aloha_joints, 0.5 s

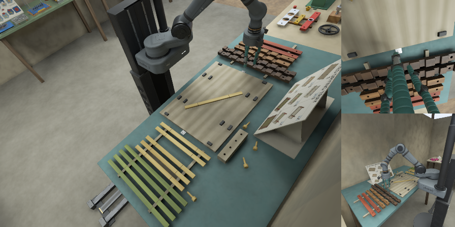R joints -51 15 36 105 -12 46 83, 455 334 55, -2 -1 -100, -86 -51 2, 53. Torso joints 758. Base. Camera 898 -564 869, -53 33 -78, 70 69 -18
[-0.891, 0.268, 0.636, 1.839, -0.211, 0.799, 1.456, 0.41, 0.758, 0.000, 0.000, 0.000]

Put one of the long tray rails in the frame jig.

[-0.922, 0.236, 0.719, 1.712, -0.218, 0.841, 1.538, 0.41, 0.758, 0.000, 0.000, 0.000]
